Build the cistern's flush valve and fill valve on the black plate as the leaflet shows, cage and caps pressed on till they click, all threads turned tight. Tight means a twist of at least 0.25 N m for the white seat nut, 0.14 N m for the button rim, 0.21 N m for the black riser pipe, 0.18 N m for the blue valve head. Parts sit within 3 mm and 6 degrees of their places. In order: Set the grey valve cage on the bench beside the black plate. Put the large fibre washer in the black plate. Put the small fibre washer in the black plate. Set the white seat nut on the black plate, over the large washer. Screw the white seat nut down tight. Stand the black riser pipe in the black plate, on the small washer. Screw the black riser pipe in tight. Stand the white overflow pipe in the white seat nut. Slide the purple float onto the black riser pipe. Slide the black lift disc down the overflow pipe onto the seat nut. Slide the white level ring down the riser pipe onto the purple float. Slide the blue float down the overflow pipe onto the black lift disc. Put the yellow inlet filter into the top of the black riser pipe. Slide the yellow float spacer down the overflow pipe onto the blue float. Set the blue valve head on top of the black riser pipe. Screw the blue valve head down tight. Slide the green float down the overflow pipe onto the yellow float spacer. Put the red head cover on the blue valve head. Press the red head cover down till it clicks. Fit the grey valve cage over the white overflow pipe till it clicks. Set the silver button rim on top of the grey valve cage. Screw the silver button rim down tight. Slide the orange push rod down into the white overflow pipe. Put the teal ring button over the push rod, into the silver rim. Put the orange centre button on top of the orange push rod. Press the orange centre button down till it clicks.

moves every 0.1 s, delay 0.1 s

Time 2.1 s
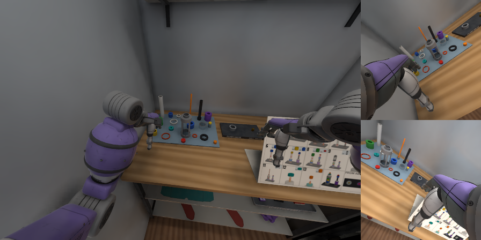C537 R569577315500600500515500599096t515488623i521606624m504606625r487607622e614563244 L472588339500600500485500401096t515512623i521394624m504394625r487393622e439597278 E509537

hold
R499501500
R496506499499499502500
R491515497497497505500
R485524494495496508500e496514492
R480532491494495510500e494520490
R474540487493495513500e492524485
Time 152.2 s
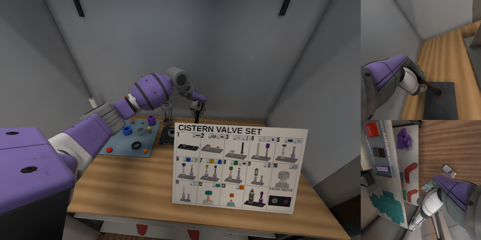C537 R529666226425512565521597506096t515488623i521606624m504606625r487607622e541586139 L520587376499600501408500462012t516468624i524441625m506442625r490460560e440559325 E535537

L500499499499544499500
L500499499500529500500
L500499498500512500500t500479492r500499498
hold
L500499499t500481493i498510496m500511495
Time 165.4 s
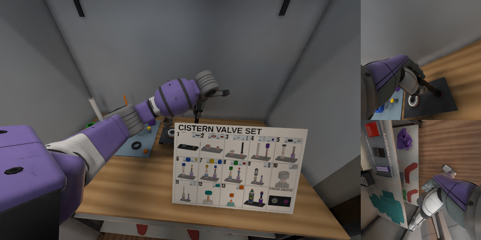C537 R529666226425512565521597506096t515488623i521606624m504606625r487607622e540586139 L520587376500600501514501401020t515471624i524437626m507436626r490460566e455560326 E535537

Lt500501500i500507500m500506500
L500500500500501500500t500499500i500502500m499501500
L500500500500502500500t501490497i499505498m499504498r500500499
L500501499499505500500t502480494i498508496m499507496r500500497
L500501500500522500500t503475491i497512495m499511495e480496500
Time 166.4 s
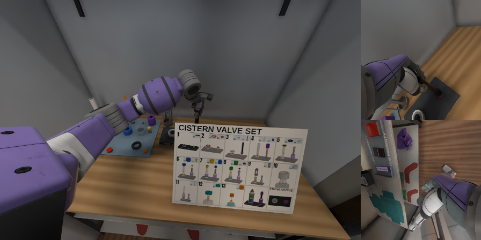C537 R529666226425512565521597506096t515488623i521606624m504606625r487607622e541586139 L520587376499600500448500414012t517468624i524442625m505442625r490460561e441558325 E535537

L500500500500552499500t499477492r500499497
L500500500500553500500
L500500500500553500500
L501500499500549499500t498478492r500499498
L501500499500531499500
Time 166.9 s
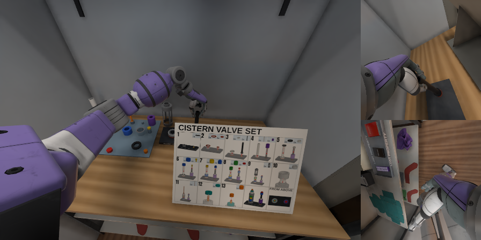C537 R529666226425512565521597506096t515488623i521606624m504606625r487607622e541586139 L520587376500600500400500491011t517468624i524441626m505442625r490459558e445556327 E535537

L501500499500513500500
Lr500498499
hold
L500500500501500500500t500483494i498510497m500507497r500499500
Lt500494498i499503499m500503499r500501500
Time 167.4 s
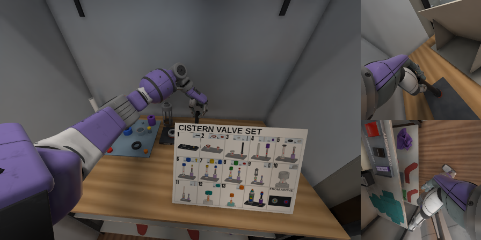C537 R529666226425512565521597506096t515488623i521606624m504606625r487607622e541586139 L520587375501600500402501519012t515468624i524442625m505441625r490457555e452554328 E535537

L500500500500501500500t500501500i500499500m500499500
Lt500501500i500499500r500501500
L500500500500498501500t500501500i500498500m500498500
L500500500501480501500t500501500i500498500m500497500
L500500501500459501500t500505500i500493500m500493500r500501502
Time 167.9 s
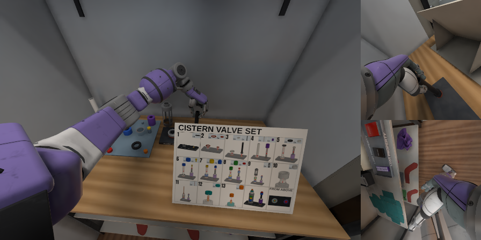C537 R529666226425512565521597506096t515488623i521606624m504606625r487607622e540586139 L520587375500600500402500519016t515471624i524440626m505440625r490458556e452554328 E535537

L499500500500448500500m501494500r500501505e462505493
L500500500500446499500t500503500r500502506
L501500499500447499500t500499500r500502506
L501500500500447499500r500501506
L501500501500446499500
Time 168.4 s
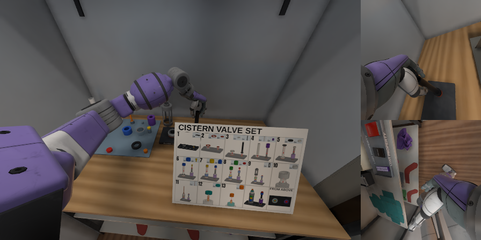C537 R529665226425512565521597506096t515488623i521606624m504606625r487607622e541586139 L520587376499600500420499439027t515475624i524433626m506433625r490460562e438556326 E535537

L501500501500446500500
L500500501500446500500
L500500500500448500500
L500500500500466501500
hold
